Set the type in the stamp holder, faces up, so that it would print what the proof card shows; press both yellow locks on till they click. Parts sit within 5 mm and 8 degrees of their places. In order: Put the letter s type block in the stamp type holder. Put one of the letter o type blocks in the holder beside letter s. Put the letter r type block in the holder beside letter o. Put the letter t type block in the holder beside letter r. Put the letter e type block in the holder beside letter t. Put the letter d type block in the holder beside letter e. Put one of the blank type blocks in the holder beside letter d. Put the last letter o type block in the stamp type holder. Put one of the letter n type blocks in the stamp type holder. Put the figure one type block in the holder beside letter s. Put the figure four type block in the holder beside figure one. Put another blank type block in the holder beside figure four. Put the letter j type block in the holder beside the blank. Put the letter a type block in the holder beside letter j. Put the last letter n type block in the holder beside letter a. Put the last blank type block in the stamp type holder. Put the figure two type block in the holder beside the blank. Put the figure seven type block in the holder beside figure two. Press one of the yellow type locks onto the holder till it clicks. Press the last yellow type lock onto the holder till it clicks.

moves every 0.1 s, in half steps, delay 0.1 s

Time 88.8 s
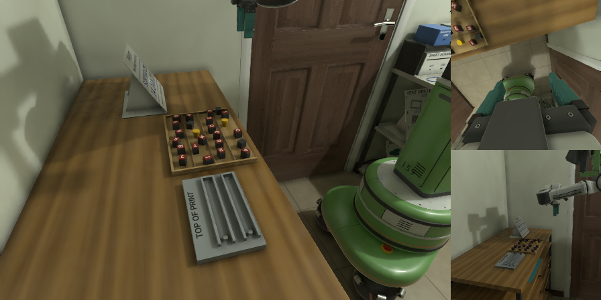C536 R512551485500600500482500598094e521507404

hold
B503503500
B510510500
R499500498 B516516500
B518518500
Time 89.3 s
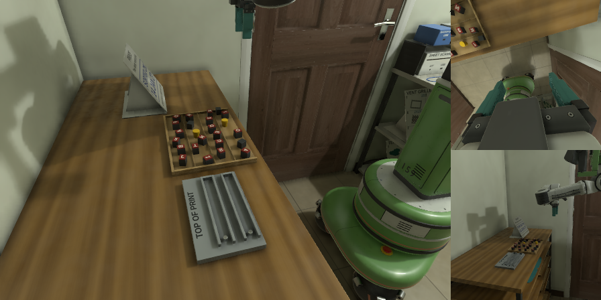C536 R510551482500600500482500598094e520507402

B514514500
hold
hold
hold
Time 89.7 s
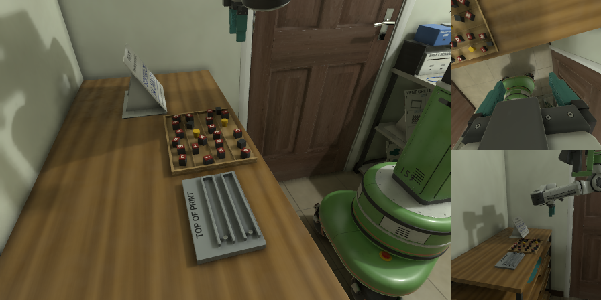C536 R506551476500600500482500598094e515507395

hold
hold
hold
R496496484500506500500e503480485
R490494466499514498500e506462467
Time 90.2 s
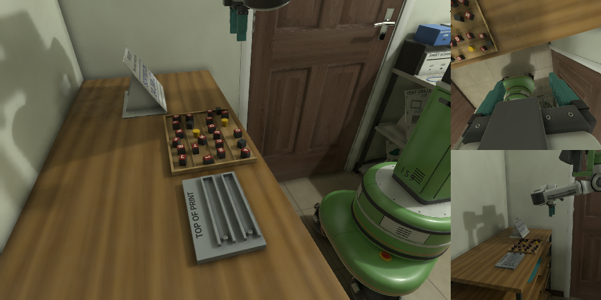C536 R506551476500600500482500598094e515507395

R484490443497524499500e517464449
R477486423497532499500e529476438
R471482399496542498500e540474424
R464480385495548496500
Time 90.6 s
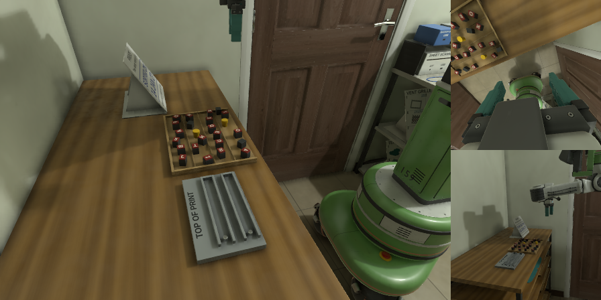C536 R503549465500600499499501600094e519500385

R462478381495550496500
R462478381495550496500
R463478378495552496500e554462437
R463478378497552495500e554450442
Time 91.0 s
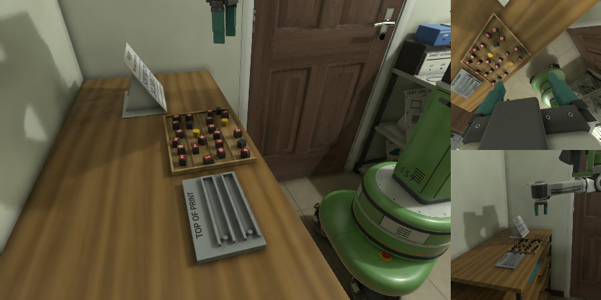C536 R495545439502600495535504594094e530496369

R463478378497552495500e551488453
R462478381496552493500e541526467
R462478381496552493500e537526472
R463480383496550493500e529516479
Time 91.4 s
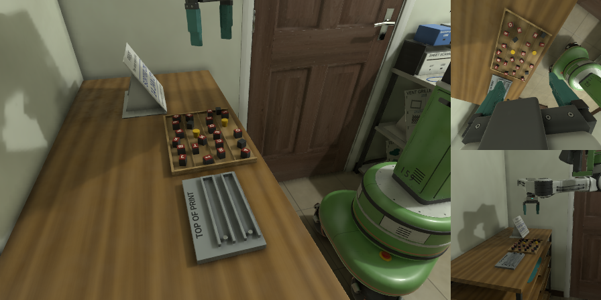C536 R487540413504600492568503574094e541493358

R468482394495544496500e522512485
R472484415495536496500e512510493
R482488439498526497500
R487494461499518498500
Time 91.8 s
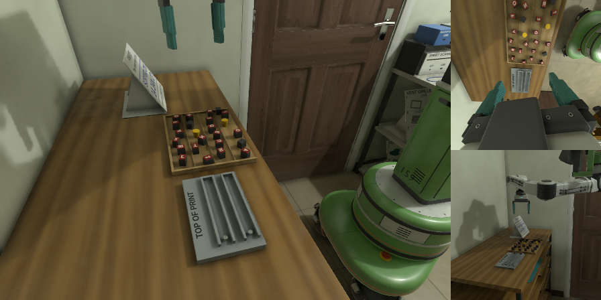C536 R481536390505599488588501548094e546495355

R494496481497510499500
hold
R499498503500500500500
hold
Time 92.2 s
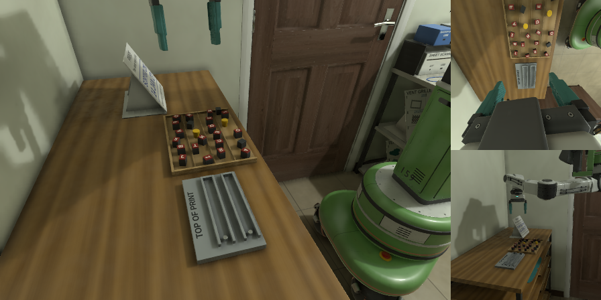C536 R479535384506599487591500540094e547494354

hold
R500500500
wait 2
R507528501503522498460e512510493
R513558499505546497460e523516487
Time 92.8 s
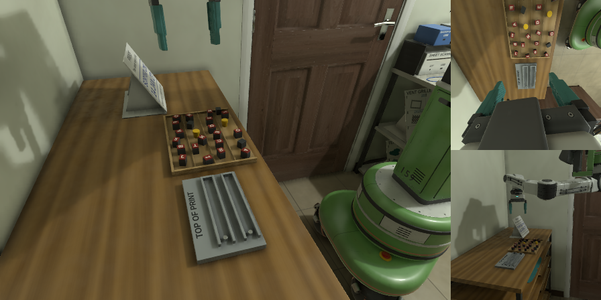C536 R479536385506599487592500539094e547495354

R519582496509564495460e531520482
R521592497510576494460e535536485
R525600495510580497460e539550487
R523600496510582497460e538550490
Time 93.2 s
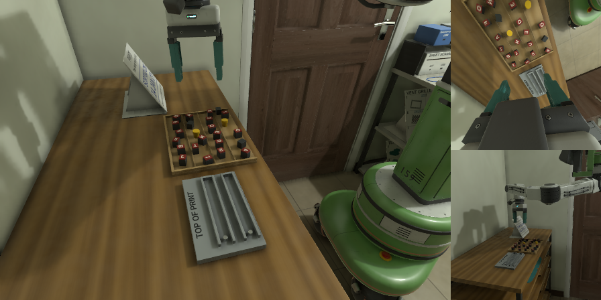C536 R483554384504600491599495490068e553500351

R523600496508582498462e535550494
R523600496509582500500e534544495
R523600496509582500500
R523596496507578501500
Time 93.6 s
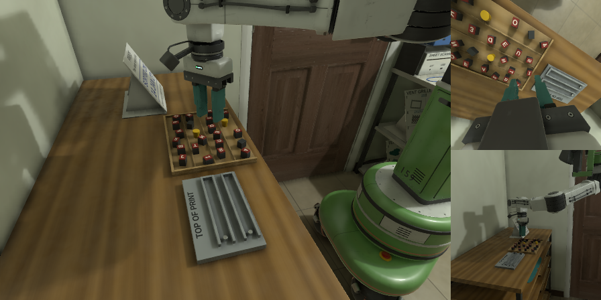C536 R488577383502600496575496434032e561510350

R518576499505562502500
R512552498504544502500
R506526499503524501500
hold
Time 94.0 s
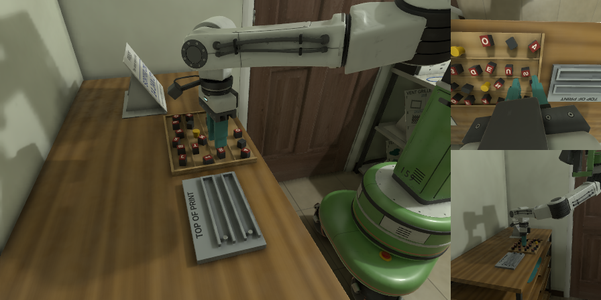C536 R492592383500600500542500409026e566518350

hold
hold
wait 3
R500516500500498500500
R500532500500496500500
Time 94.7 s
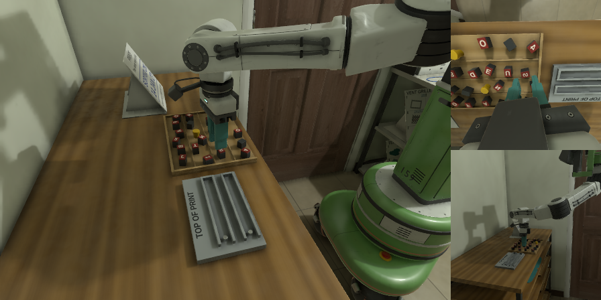C536 R492592382500600500541500409026e566518350

R501536502
R501528502
R502516499
hold
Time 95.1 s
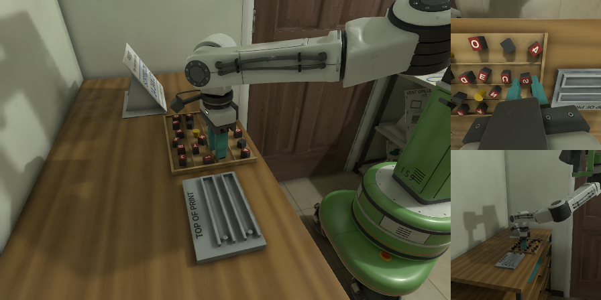C536 R492599383500600500543500410026e566522352

hold
R500498500500500500474
hold
R498500501
hold
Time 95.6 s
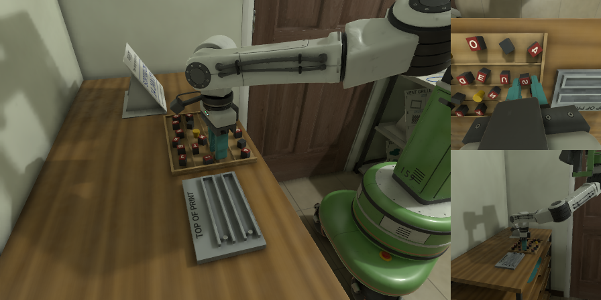C536 R492599382500600500543500410020e566522352

R501500502
hold
hold
hold
R500486500
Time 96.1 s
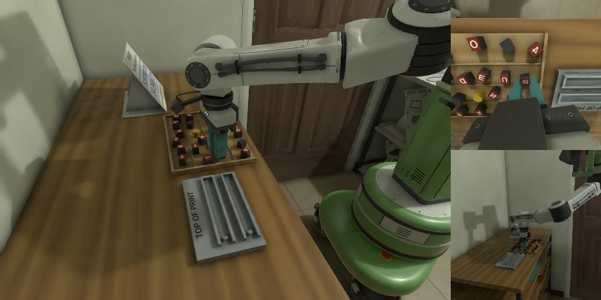C536 R492599383500600500543500410019e566522352

R500472500e501482493
R500462500e501476490
R500460500e501476490
R500462500
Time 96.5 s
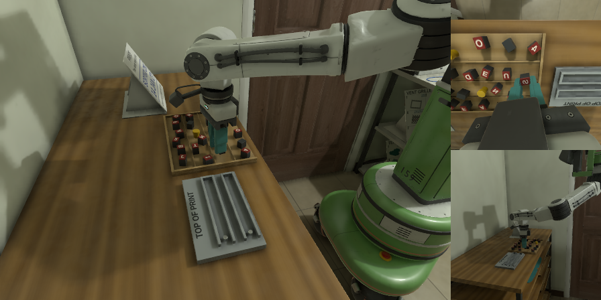C536 R492594383500600500543500410019e566519351

R500466496500498500500
R500474491499488503500
R499480482499476503500
R497480470500456504500
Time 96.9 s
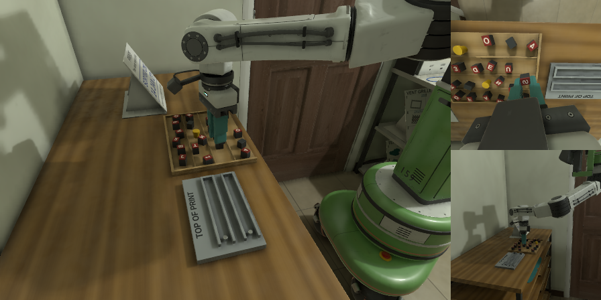C536 R492587382499600500546500411019e567516349

R493478460499438507500
R494486448500424509500
R492494440501414511500e529512495
R492498438504412511500e529512495
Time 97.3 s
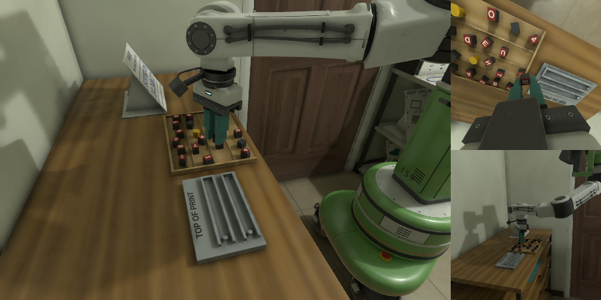C536 R491583373495600499579503439019e572517348

R493498439504414511500
R493500444506420510500
R493500456506428510500
R496502468505446509500
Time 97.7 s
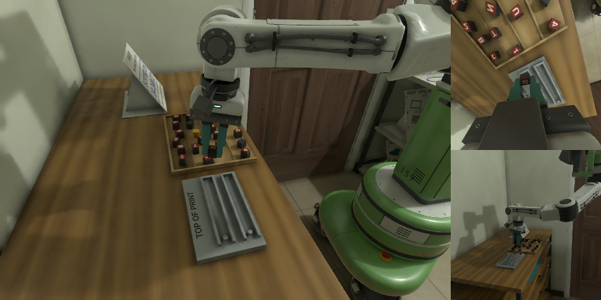C536 R489583360488599497599512498019e577520348

R497504479503468505500
R499504489501484502500
hold
hold
